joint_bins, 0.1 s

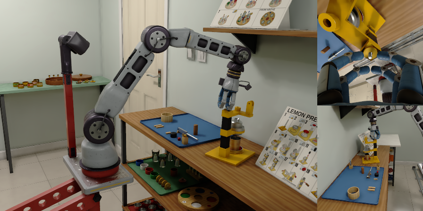R joints 18 28 78 4 85 105, 840 -159 1068, -17 12 -98, -55 -83 -1, 26, tips 19 -20 131, 18 22 131, -18 9 130, -18 -9 130. Torso joints 346. Base. Camera -102 -1180 1449, 49 83 -26, 86 -50 1

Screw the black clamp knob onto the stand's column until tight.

128 128 127 128 129 128 83 128 126 128 128 131 129 128 132 128 128 124 128 128 128 128 128
